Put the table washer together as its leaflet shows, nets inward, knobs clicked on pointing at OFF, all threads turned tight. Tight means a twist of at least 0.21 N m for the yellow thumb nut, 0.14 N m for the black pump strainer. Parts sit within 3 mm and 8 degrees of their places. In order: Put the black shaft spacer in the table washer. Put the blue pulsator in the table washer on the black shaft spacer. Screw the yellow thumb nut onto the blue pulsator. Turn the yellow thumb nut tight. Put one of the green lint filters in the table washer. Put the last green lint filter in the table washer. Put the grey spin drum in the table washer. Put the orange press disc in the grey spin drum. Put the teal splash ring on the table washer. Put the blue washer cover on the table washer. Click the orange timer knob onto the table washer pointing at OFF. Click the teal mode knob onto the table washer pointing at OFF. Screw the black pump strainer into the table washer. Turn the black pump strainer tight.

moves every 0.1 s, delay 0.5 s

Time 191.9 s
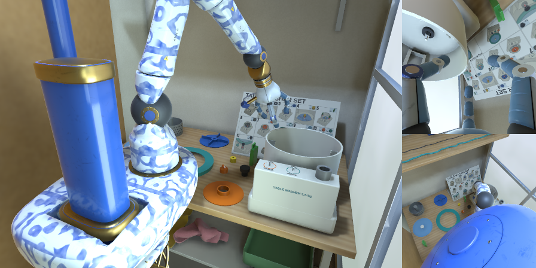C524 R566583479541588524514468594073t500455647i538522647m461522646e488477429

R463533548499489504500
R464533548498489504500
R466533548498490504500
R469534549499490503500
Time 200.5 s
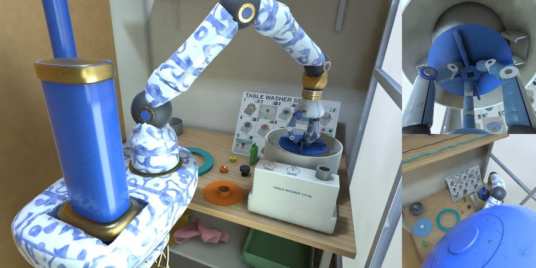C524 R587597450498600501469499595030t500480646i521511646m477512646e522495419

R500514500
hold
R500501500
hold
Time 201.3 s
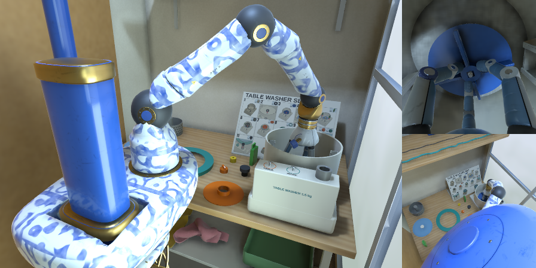C524 R586620450497600501470499595030t500480646i521511646m477513646e532505421

Rt500499500i501500500m499500500
Rt500499500i501501500m499501500
Rt500498500i501501500m499501500
Rt500498500i501501500m499501500
Rt500492500i504503500m495503500
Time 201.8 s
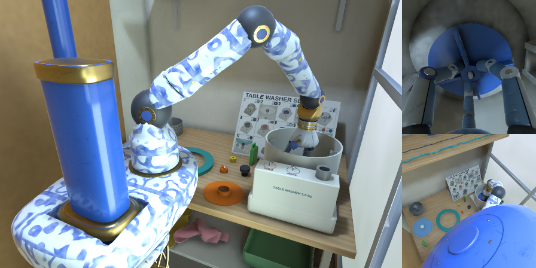C524 R586621450497600501470499595030t500480646i521511646m477513646e532506421

Rt500486500i510507500m489507500
Rt500483500i512508499m483510499
Rt500484500i509506500m484510499
R500500500501501500500t500488500
Rt500492500m501500500
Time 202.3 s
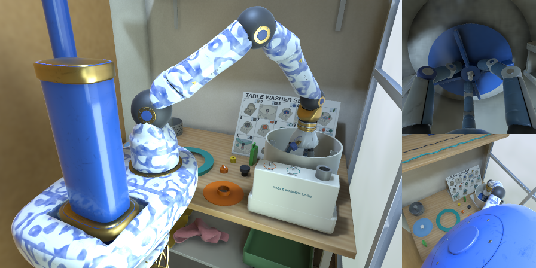C524 R586622450497600501470499595036t500477646i524512647m475514647e533506421

R500500500500500500500m506497501
R500498500t500505499i494496498m507496500
R500491500t500514498i485492496m513492498
R500481500t500521496i477487492m519489495
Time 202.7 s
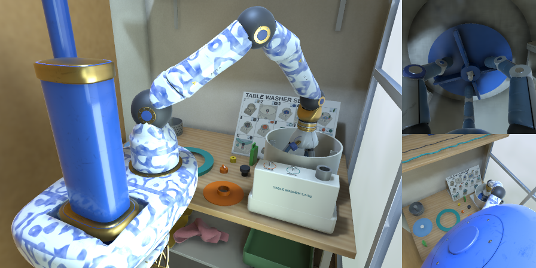C524 R586622450497600501470498595069t500459646i535520647m459523646e533506421

R499466502501499497500t500518496i480489493m519489494e484481493
R497452506503499493500t500497502i504502503m498501502e473471492
R489444513505498489500t500496504i509505506m496502504
R480443522506496485500t500496503i507504505m496502504
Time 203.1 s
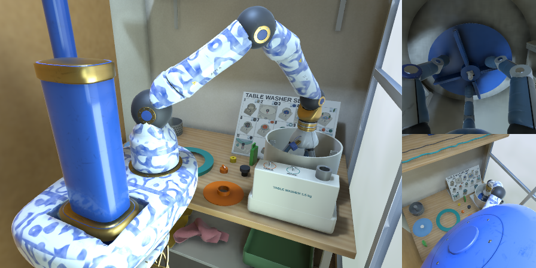C524 R586621450497600501471498596066t500456646i533519646m463521646e532506421

R471448530506496484500t500508499i492496498m510494498
R463458536507496485500t500503501i502501501m501499501
R457475541506495489500t500504499i497498499m504498499
R452491544505495492500t500498501i507504502m496503502
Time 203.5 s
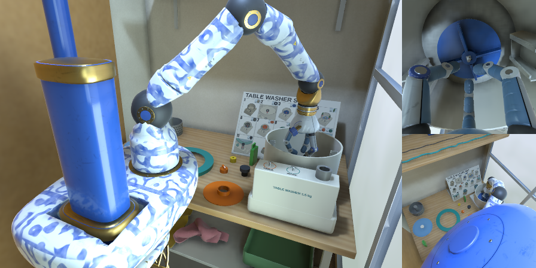C524 R586605451504600504470497595035t500470644i518510643m477513644e525498418

R452507546503495496500m497502501
R453519544502495499500
R459534539501495502500
R465545534500496505500
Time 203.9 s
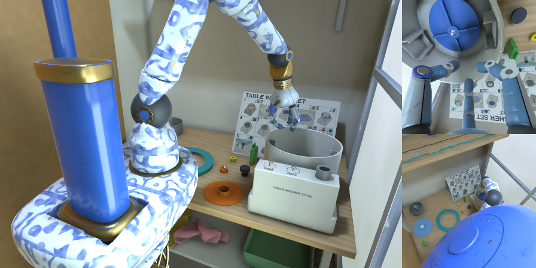C524 R574585465526595514463497593034t500473646i520512645m478512646e501481421

R470552531498496507500
R473555528496496509500
R476555525494496510500
R480551521493496511500
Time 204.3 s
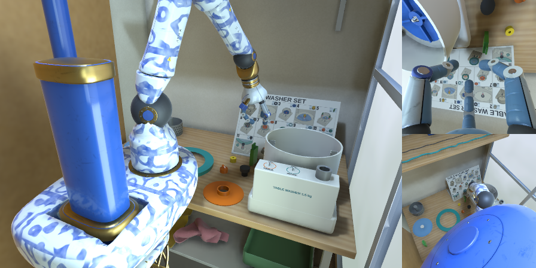C524 R554589484531593519457496590041t500471646i525514646m475514647e489477428

R485538516494497509500
R490523510497498505500
R495511504499499502500
R498503501500500501500
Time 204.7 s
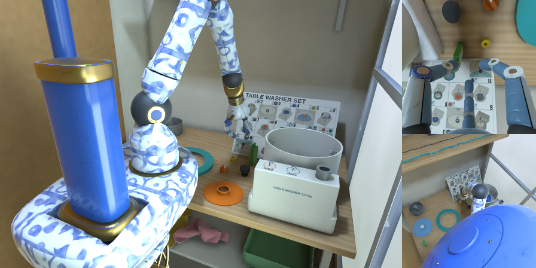C524 R541611496520597516452495588041t500471646i525515646m475514647e502484442

hold
hold
hold
hold
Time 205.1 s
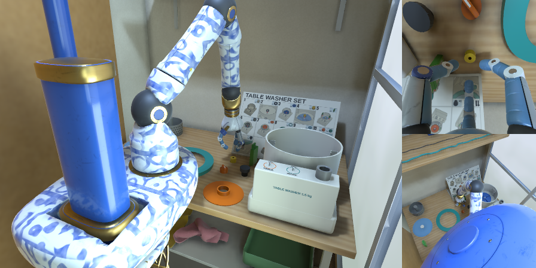C524 R535626502509599509449497586041t500471646i525515646m475514647e513495454

R502505501498500502500
R503512503496500504500
R505519505494500505500
R505523505493500506500
R503522503495500504500
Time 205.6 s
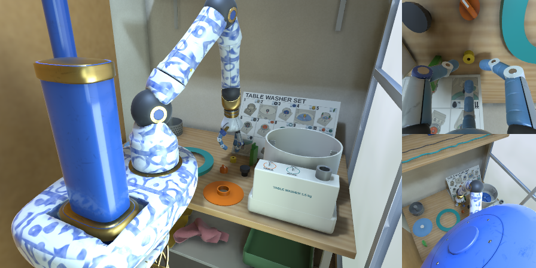C524 R535626502508599509449496586041t500471646i525515646m475514647e514495454

R502519501497500502500e512518507
R500515500
R500512500t500502500i498499500m503498500
R500507500t500505500i496498500m504497500
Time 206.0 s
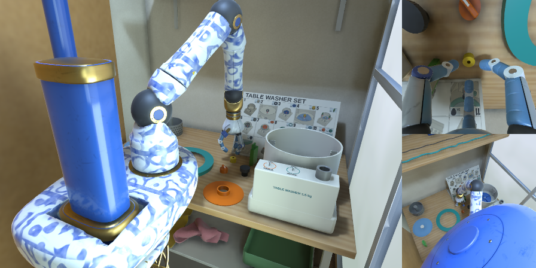C524 R536631503504600504449498586041t500471646i525515646m475514647e519501456

Rm505497500
Rt500505500i496498500m505497500
Rt500504500i496497500m505497500
Rt500504500i496497500m505497500
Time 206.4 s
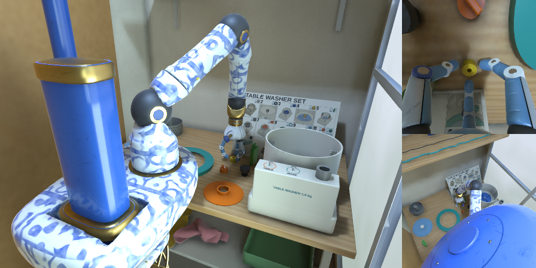C524 R537639503499600498449501586041t500471646i525515646m475514647e524509460

Rt500504500i496497500m505497500
Rt500505500i498499500m501500500
Rt500503499i495498498m505497498
Rt500507496i489494494m511494494
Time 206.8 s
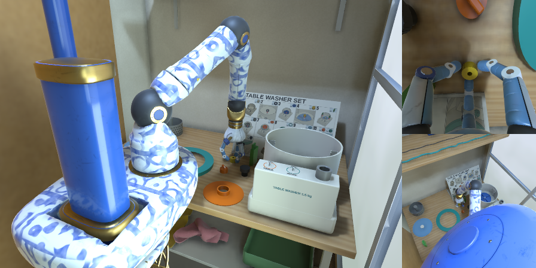C524 R537641503499600499449501586032t500476646i522513646m480512647e525510461

Rt500511494i483490491m517490490
R500499500t500512494m517490490
R500492500m516491491
R501483499501500499500m515492492
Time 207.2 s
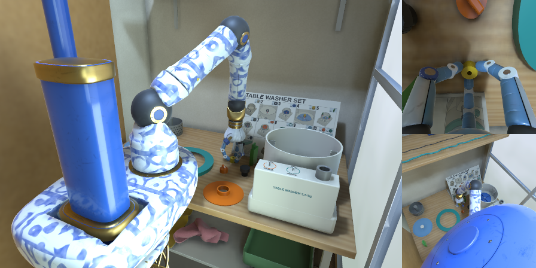C524 R537641503500600499449501586025t500480647i519511647m483510648e525510461

R504469495503498497500
R507456491505495493500
R513448484508492489500
R518445478509490486500
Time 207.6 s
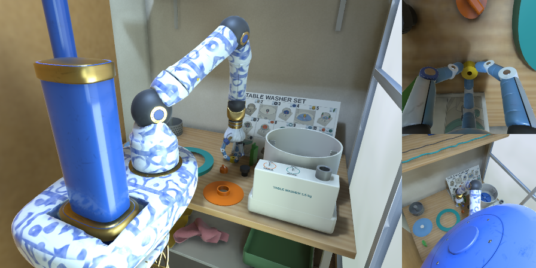C524 R537641503500600499449501586022t500481646i518510646m485508646e525510461

R522444474508488485500
R524446473505487485500
R526448471502487487500
R528450470499486489500
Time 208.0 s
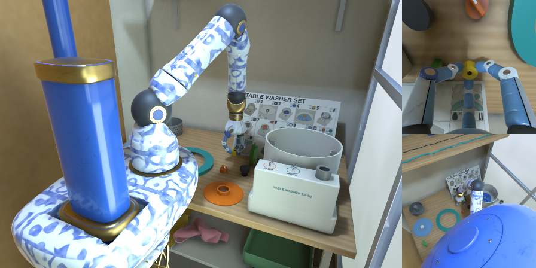C524 R539629502505600503446500584022t500481646i518510646m485508646e519500454

R532455466495486493500
R536463464492486496500
R541478460491485501500
R545494457489485505500
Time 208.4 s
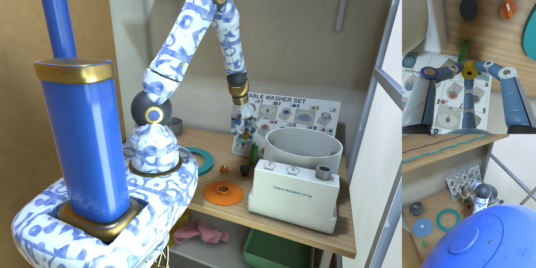C524 R548605492524596517433503574022t500481646i518510646m485509646e503483437

R545512456488485510500
R543525459488486513500e559536476
R537534465490488514500
R530538471491491513500
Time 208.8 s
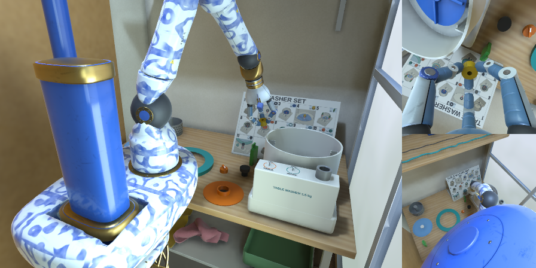C524 R561586478530594518420514559022t500481646i518510646m485509646e494478423

R518533483494494509500
R509524492496497505500
R503513497
hold
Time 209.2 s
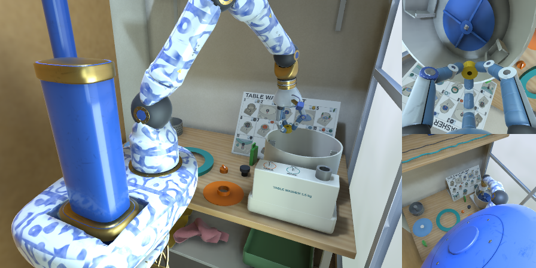C524 R578589460514599508408510538022t500481646i518510646m485509646e512488412

Ri484490491m515493492
hold
R499501501
R499508501
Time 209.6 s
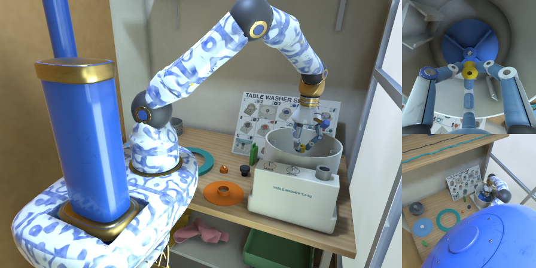C524 R587602451499600501404499528022t500481646i518510646m485509646e528502410

R500516500
R500521500499500500500
R500522500
R499518500
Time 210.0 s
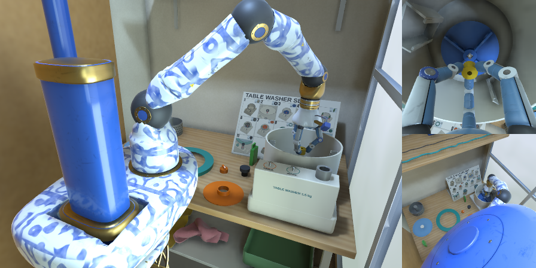C524 R587604451499600500404499528022t500481646i518510646m485509646e528502410

R500511501
R500505500
Ri483491491m514491493
hold
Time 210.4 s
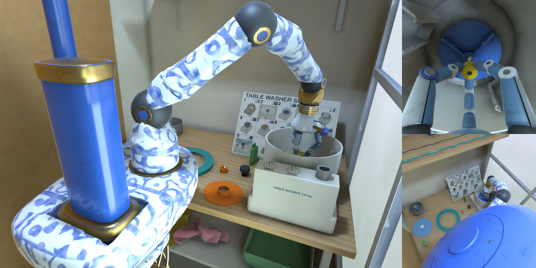C524 R587609451499600499404499528022t500481646i518510646m485509646e530505411

hold
R500503500
R500506501500502500500
R500505501500514500500
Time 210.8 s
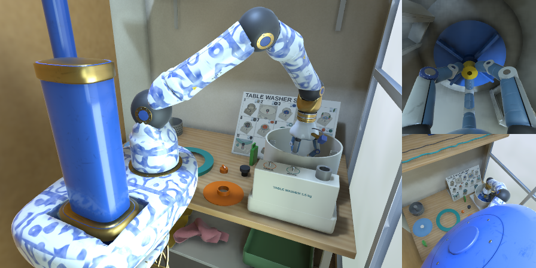C524 R587615451499600499404499528022t500481646i518509646m485509646e532507412

R501501500500529500500
R501500500500543500500
R501501500500553500500
R501501500500557500500e497495514
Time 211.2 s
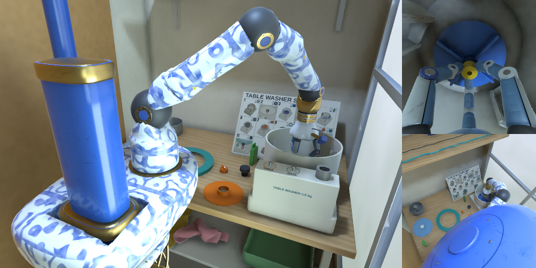C524 R587615451499600499404499528022t500481646i518510646m485509646e533507412

R501500499500558500500
R500501499500558500500i482493492m512490493
R500501499500558500500
R500501499500558501500
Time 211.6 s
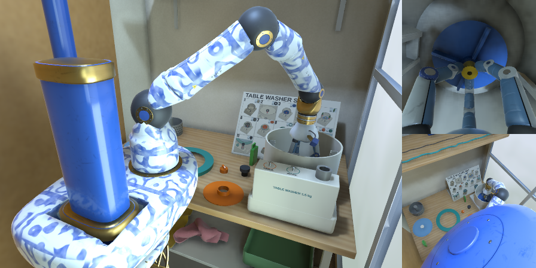C524 R587617451499600499421500561022t500481646i519509646m485509646e532506415

R500501499500558501500
R499501500500559500500
R499501500500559500500
R499501500500558500500e496498513
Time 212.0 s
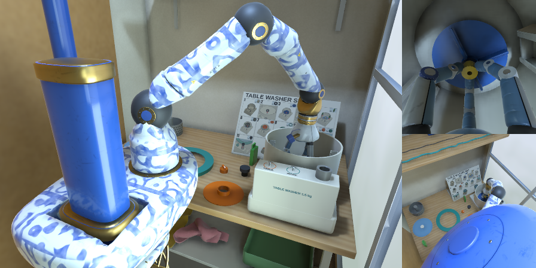C524 R587617451498600499493501600022t500481646i519509646m486509646e531504422

R499501500500558500500
R499501500500558500500
R499501500500558501500
R498501500500558501500
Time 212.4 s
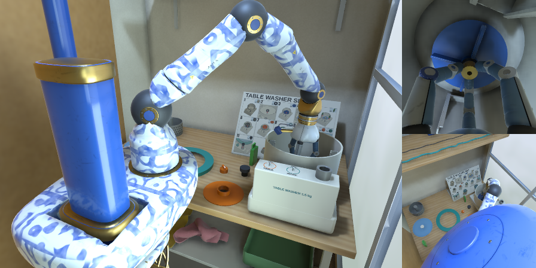C524 R587617450498600500570502571022t500481646i518509646m485509646e529502429

R498501501500559500500
R499501501500558500500
R499501501500558500500
R499501501500558500500
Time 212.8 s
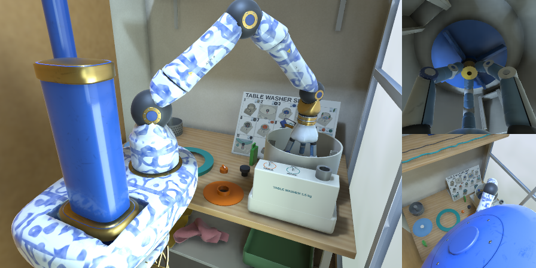C524 R586617450499600500600502494022t500481646i518509646m485508646e527501435

R499501501500558500500
R500501501500558501500e497504516
R500501501500557501500
R500501501500549500500
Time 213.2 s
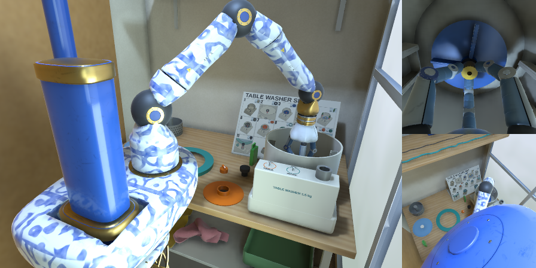C524 R586617451499600501561501420022t500481646i518510646m485509646e525501443

R500501502500538500500
R500501501500521500500
R500501501500507500500
hold
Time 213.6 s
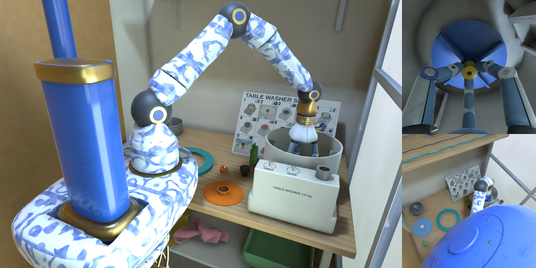C524 R586616451499600500480500402022t500481646i518510646m485508646e523502450

hold
Rt500506497i491496496m507495496
R500501501500499501500t500499500i499500500m501500500
Ri501500500m499500500
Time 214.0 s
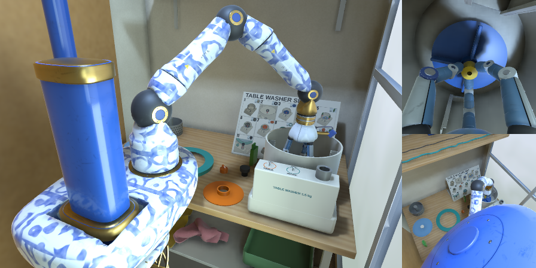C524 R586616451500600500432500427022t500481646i518510646m485508646e522503455

R500501500500497501500t500498500i501501500m499500500
R499501500500486500500t500498500i501501500m498500500
R499501500500472500500t500497500i502501500m498501500
R499500499500457500500t500494501i505503500m492505500
R500500499500447500500i505503500m493504500
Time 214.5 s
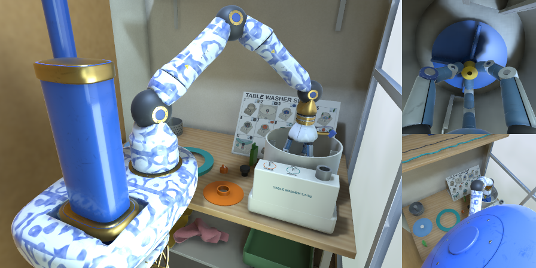C524 R586616451499600500431499428023t500480646i519510646m484509646e522504456

R500499499500442500500i503502500
R500499499500441500500t500498500i501500500
R500500499501442500500
R501500499501442500500
